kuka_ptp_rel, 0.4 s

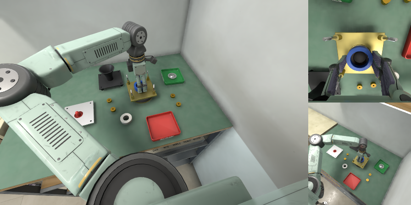R joints -46 106 86 107 74 89 26, 697 -74 76, 1 0 -100, -100 -5 -1, 66. Torso joints 597. Base. Head -15 52. Camera 229 -20 519, 60 -16 -79, -26 -96 0

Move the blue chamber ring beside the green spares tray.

PTP_REL {A1 1.25, A2 4.09, A3 -4.93, A4 -3.31, A5 -5.15, A6 4.44, A7 0.23}
GRIP(58.4)
